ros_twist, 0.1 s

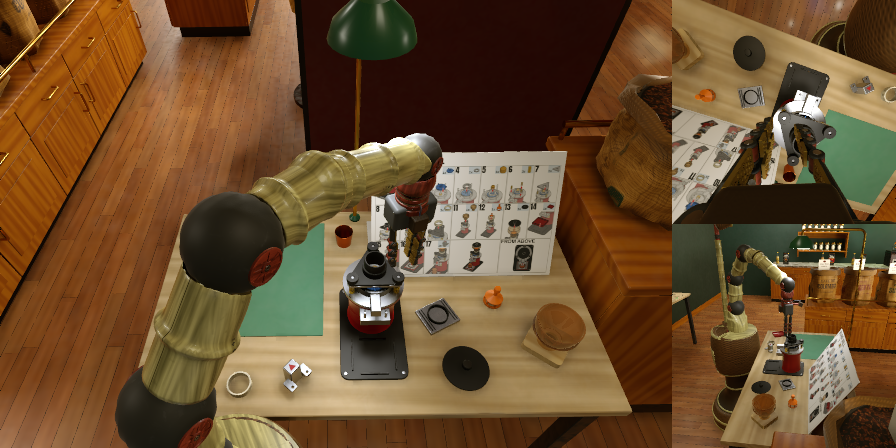R 240 -525 301, 0 1 -100, 12 99 1, 33. Base. Camera -230 -119 1084, 59 -31 -75, -47 -88 -1

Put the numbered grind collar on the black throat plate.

twist: {linear: {x: 0.010, y: 0.002, z: -0.001}, angular: {x: 0.00, y: 0.00, z: 0.00}}
gripper: {position: 0.033}
cmd_vel: {linear: {x: -0.023, y: -0.005}, angular: {z: 0.08}}
